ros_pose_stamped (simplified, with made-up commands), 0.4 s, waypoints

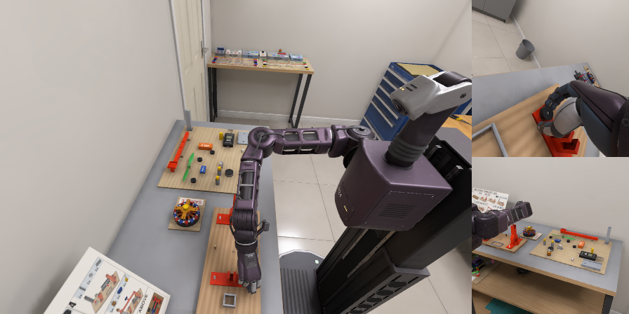R 391 178 892, 13 6 -99, -38 92 0, 30, tips 13 18 105, 20 60 105, 6 60 105, -8 34 55, -18 33 50. Base. Camera 441 433 1614, 3 -75 -66, -100 -7 4
pose: {position: {x: 0.3915, y: 0.1783, z: 0.8919}, orientation: {x: -0.195, y: 0.978, z: 0.015, w: 0.069}}
gripper: {position: 0.0298}
thumb: {thumb_x: 0.0127, thumb_y: 0.0178, thumb_z: 0.1046}
index: {index_x: 0.0197, index_y: 0.0601, index_z: 0.1051}
middle: {middle_x: 0.0057, middle_y: 0.0602, middle_z: 0.1048}
ring: {ring_x: -0.0082, ring_y: 0.0338, ring_z: 0.0555}
little: {little_x: -0.0180, little_y: 0.0325, little_z: 0.0502}
base: {forward: 0.0000, left: 0.0000, turn_left: 0.000}

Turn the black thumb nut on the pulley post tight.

pose: {position: {x: 0.3906, y: 0.1786, z: 0.8919}, orientation: {x: -0.216, y: 0.974, z: 0.017, w: 0.068}}
gripper: {position: 0.0299}
thumb: {thumb_x: 0.0129, thumb_y: 0.0180, thumb_z: 0.1039}
index: {index_x: 0.0197, index_y: 0.0597, index_z: 0.1051}
middle: {middle_x: 0.0057, middle_y: 0.0604, middle_z: 0.1048}
ring: {ring_x: -0.0080, ring_y: 0.0338, ring_z: 0.0549}
little: {little_x: -0.0177, little_y: 0.0330, little_z: 0.0500}
